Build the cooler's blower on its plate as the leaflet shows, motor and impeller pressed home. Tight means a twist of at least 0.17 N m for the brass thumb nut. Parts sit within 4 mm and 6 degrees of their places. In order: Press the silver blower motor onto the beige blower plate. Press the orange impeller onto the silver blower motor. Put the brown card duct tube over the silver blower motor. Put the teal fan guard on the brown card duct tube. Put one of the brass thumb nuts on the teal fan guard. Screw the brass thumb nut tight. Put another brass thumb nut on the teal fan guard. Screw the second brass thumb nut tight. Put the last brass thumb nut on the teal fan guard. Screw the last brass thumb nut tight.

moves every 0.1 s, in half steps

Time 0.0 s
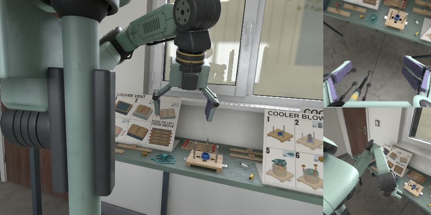C509 R513521375501591542600500497120e458473421

hold
B502502499
B507506496
B515513491
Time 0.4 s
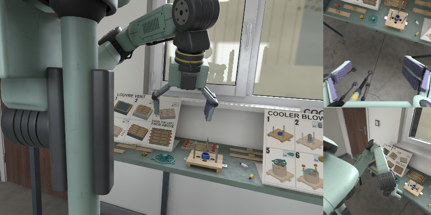C509 R513521376501591542600501497120e458473422

B523519487
B529524483
B535529480
B540534477
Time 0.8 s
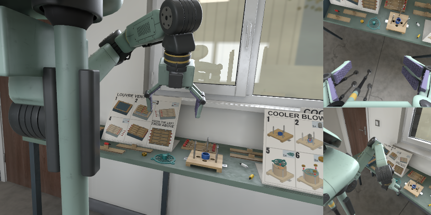C509 R507521386503591542600501491120e455473434

B544537475
B547538473
B549539472
B549540472
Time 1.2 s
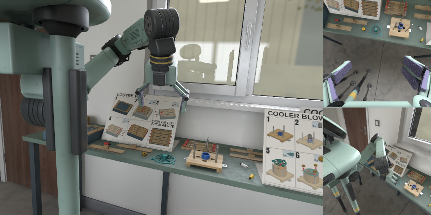C509 R499521402507591541599500483120e452473453

B547539473
B544537474
B541534476
B537530478
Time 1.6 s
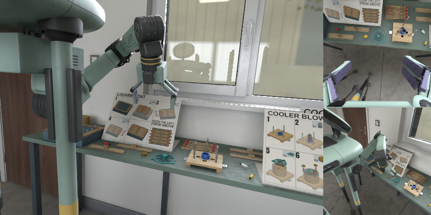C509 R493521417510591541597500475120e450473472

B533527481
B526522485
B518516489
B511509494
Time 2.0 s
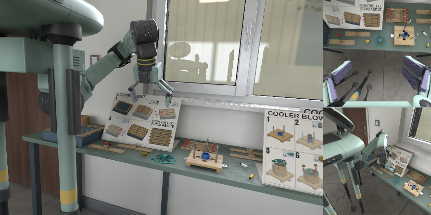C509 R490521426512591540596500471120e449473484

hold
hold
hold
hold
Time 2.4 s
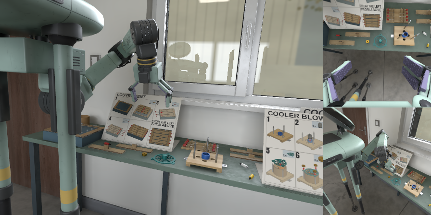C509 R490521426512591540596500471120e449473485

hold
hold
hold
R487504520500500500460
R471510546500500500460
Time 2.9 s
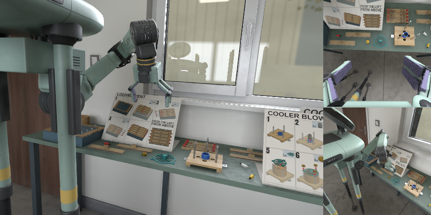C509 R489521428512591540596500471120e448474486

R455516571500498500460
R443520585498496501460e392534558
R436522594498496501460e352522550
R435522597498494501460e334516531
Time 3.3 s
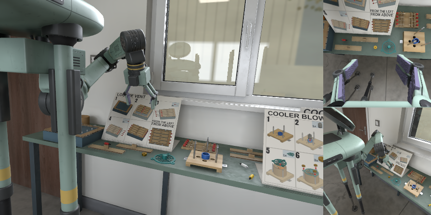C509 R477526446511591539596500473092e424481498

R439522595496492501460e332522515
R439522595494490502465e334530499
R436520599494490500500e334532477
R437520596494490500500e342526459
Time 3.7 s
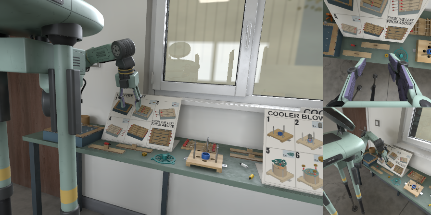C509 R464530467508593536598499479055e388487498

R435522597494488500500e355530450
R439522595496490500500e380532446
R438522598496490501500e395518436
R435520597496488501500e414518439
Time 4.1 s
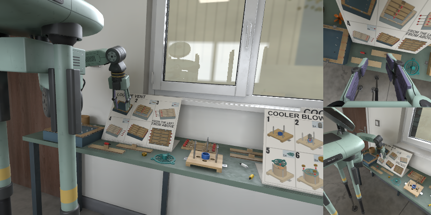C509 R450535488506595532599498487048e360494486

R433520597496488501500e432534454
R434522595496490501500
R428524589499488503500e449516451
R417522578501488504500e451500442
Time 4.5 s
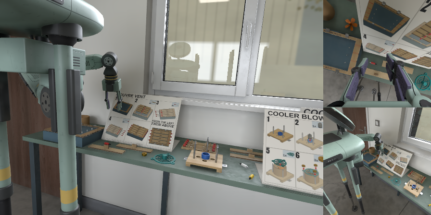C509 R435540508502596529600499495048e346500476

R408520566501490504500e451512442
R402522562501488504500e456526449
R398522557501488504500
R397522554502488506500
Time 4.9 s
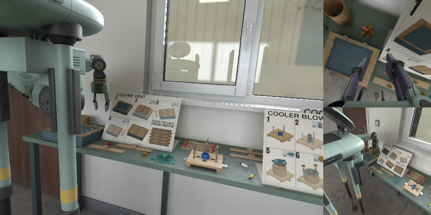C509 R413545522498596529600501503048e336505464

R397522554505488507500
R397522554505488507500
R396522552505488507500
R398520551505488507500
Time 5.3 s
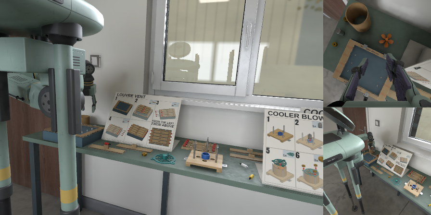C509 R391550533491595531599505512048e330509454

R398520551506488504500
R395522554506488504500
R395522554504490505500
R397522554504492505500
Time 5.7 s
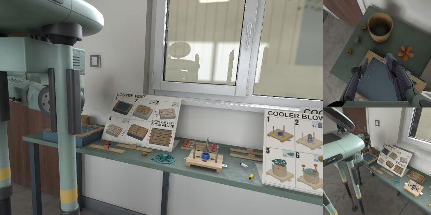C509 R368555544486594533598507520048e328513449

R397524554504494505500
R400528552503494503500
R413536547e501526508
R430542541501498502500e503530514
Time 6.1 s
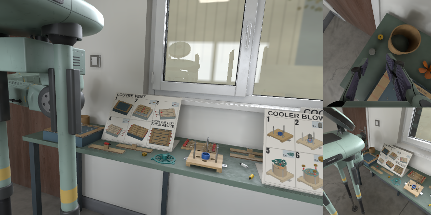C509 R346561555484593533597508524048e327518450

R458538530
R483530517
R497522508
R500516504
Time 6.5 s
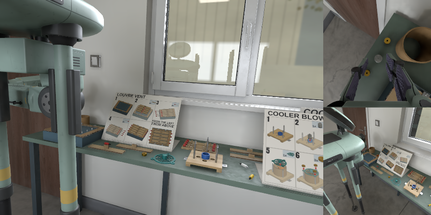C509 R340568559483593533597509524048e328522451

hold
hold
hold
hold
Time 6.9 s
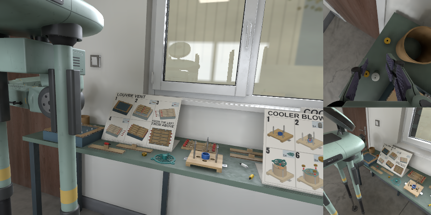C509 R340569559483593534597509524048e328522452

R500506494493506498500
R499512487486512497500
R499516487476520494500
R499520487469528493500
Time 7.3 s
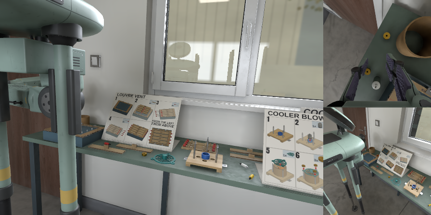C509 R340571557488596525599509515048e329522454

R501522491466532490500
R501522491465530488500
R500522494475522491500
R500522496484516493500
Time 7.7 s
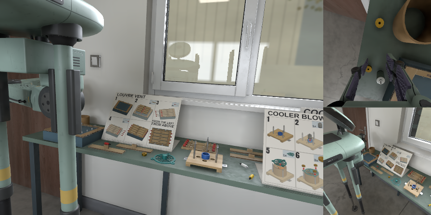C509 R340576555499600503600502492048e333521463

R499522498492508497500
R500518500
R500514500
R502510499500500500471
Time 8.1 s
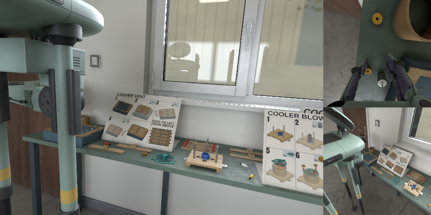C509 R340580555500600500599500488048e334523465

hold
hold
hold
hold
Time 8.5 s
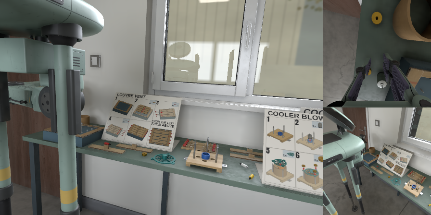C509 R340581555500600500599500488028e334524465

hold
hold
hold
R500496500
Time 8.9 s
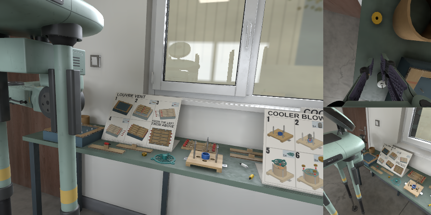C509 R340581555500600500599500488019e334524465

R500474500
R500446500
R500416500
R504398499500502500500
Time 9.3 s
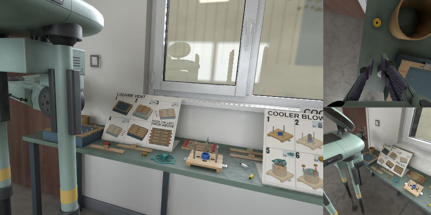C509 R340567555500600500599500488018e335518465

R529400486502504499500
R557414475502506499500
R582442463504506499500
R599468457506508498500e488472470
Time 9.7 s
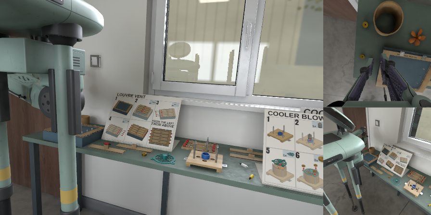C509 R354551549501600503599500484019e334509462

R604488453506510498500e489472468
R608496453507510497500e489488472
R608498453510510494500e489502478
R608498453512512493500
